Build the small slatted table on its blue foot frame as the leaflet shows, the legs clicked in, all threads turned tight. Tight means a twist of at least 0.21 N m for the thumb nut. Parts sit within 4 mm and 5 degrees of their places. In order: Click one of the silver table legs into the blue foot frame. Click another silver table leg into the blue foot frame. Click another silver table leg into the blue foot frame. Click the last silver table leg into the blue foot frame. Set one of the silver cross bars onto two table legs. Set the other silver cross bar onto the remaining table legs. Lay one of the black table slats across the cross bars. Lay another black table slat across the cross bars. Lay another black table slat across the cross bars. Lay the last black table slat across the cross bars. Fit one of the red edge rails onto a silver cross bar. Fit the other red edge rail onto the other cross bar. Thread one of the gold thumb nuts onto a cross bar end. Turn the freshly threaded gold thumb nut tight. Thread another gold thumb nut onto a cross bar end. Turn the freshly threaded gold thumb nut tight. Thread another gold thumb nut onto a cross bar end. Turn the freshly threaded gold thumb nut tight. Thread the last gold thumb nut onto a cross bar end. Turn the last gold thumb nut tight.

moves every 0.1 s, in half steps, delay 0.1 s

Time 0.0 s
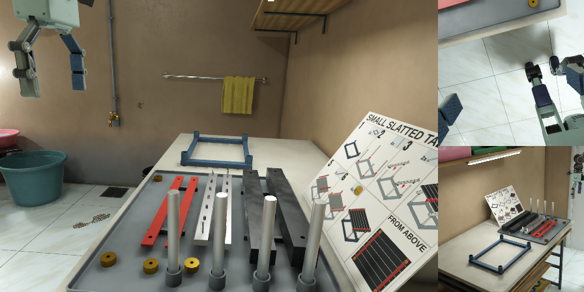C517 R421519385501600500496500400138e349425340

hold
R511504493
R527508485
R547516472
R565522461
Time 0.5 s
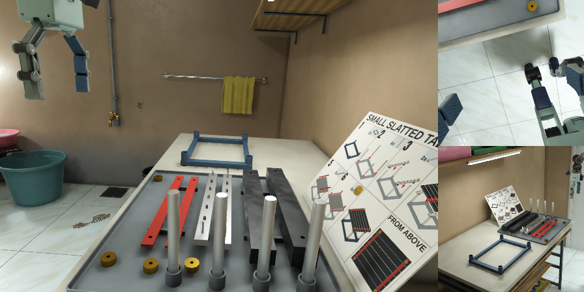C517 R426521382501600500496500400138e353426340

R579526454
R586530450500500500460
R588530447500500500460
R588530447500500498460
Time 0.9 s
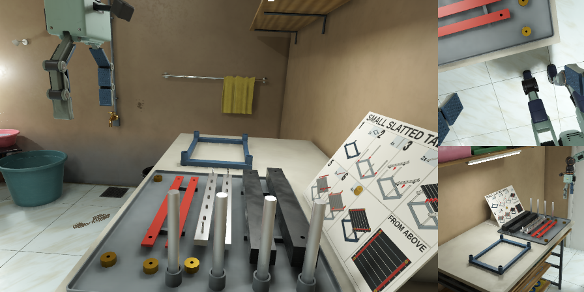C517 R444527371500600500496500400129e368432336

R588530447500500498460
R588530447501500498460
R588530447501500498460
R586530450500500498460
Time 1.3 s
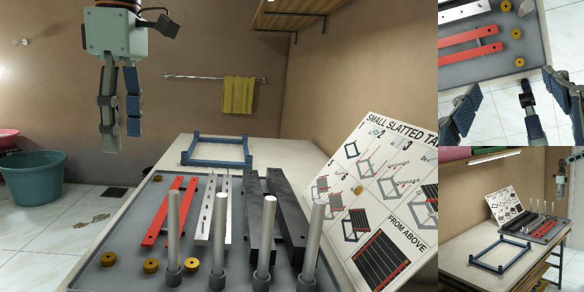C517 R463533359500600500496500400073e383441333

R583528453500500498469
R572524457
R554516468
R534512481
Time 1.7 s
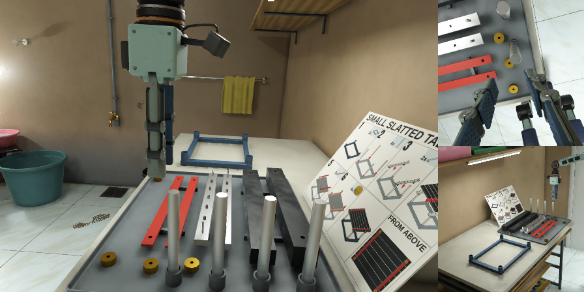C517 R478539350499600501496501400042e395452331

R520506489
R511502493
hold
hold
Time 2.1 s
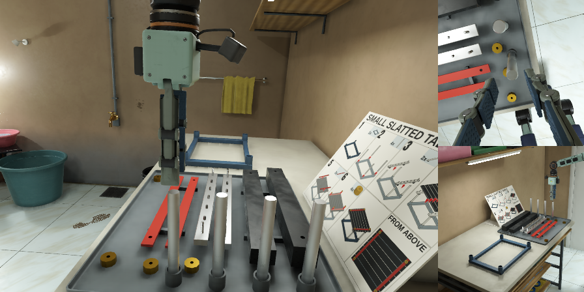C517 R481539348500600500496500400042e397454330

R500504500
R502516500
R501532498
R500548498500498498500
